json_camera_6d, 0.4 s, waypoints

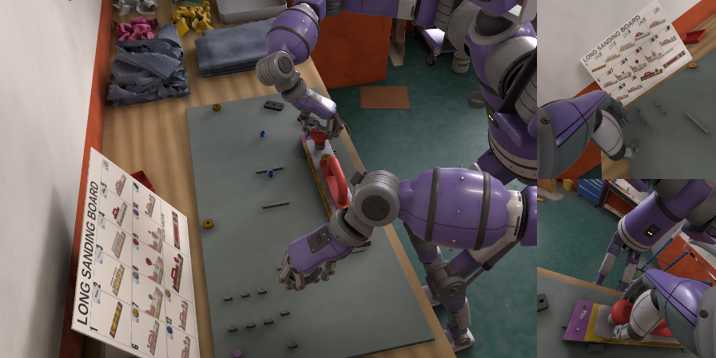R 133 -119 1293, 7 71 70, 98 7 -16, 42, tips 14 16 124, 24 73 126, 7 74 125, -10 40 66. L 74 176 897, 7 72 70, 98 -18 9, 38, tips 15 -20 124, 24 -73 125, 6 -73 125, -10 -40 66. Base. Camera 915, -7 -71 -70
{"right": {"position": [0.133, -0.119, 1.293], "rotation": [0.164, -0.700, 0.695, 0.984, 0.068, -0.163], "gripper": 0.042, "thumb": [0.014, 0.016, 0.124], "index": [0.024, 0.073, 0.126], "middle": [0.007, 0.074, 0.125], "ring": [-0.010, 0.040, 0.066]}, "left": {"position": [0.074, 0.176, 0.897], "rotation": [-0.185, -0.677, 0.713, 0.980, -0.176, 0.088], "gripper": 0.038, "thumb": [0.015, -0.020, 0.124], "index": [0.024, -0.073, 0.125], "middle": [0.006, -0.073, 0.125], "ring": [-0.010, -0.040, 0.066]}, "base": [0.000, 0.000, 0.000]}

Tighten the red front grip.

{"right": {"position": [0.132, -0.119, 1.294], "rotation": [0.855, -0.402, 0.327, 0.514, 0.574, -0.638], "gripper": 0.025, "thumb": [0.016, 0.034, 0.121], "index": [0.023, 0.064, 0.123], "middle": [0.006, 0.066, 0.123], "ring": [-0.010, 0.041, 0.061]}, "left": {"position": [0.074, 0.176, 0.897], "rotation": [-0.185, -0.676, 0.713, 0.980, -0.176, 0.088], "gripper": 0.038, "thumb": [0.015, -0.020, 0.124], "index": [0.024, -0.073, 0.125], "middle": [0.006, -0.073, 0.125], "ring": [-0.010, -0.040, 0.066]}, "base": [0.000, 0.000, 0.000]}
